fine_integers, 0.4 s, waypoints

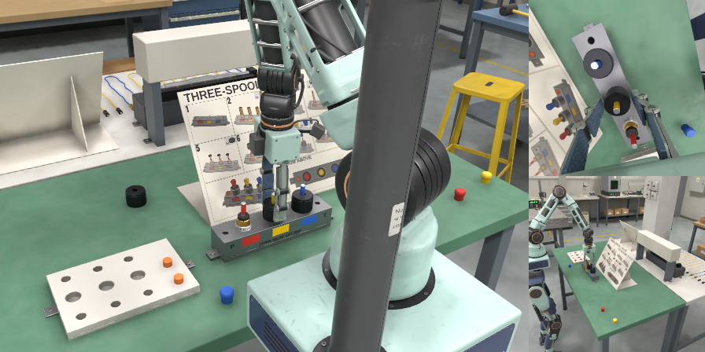R 420 -83 85, 2 0 -100, -99 16 -2, 55. Base. Camera -368 431 695, 73 -46 -50, -52 -86 2
41954,-8259,8473,-20290,23822,-176,5504,0,0,0

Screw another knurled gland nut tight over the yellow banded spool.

41912,-8262,8542,-28598,12641,-220,5507,4,-21,0
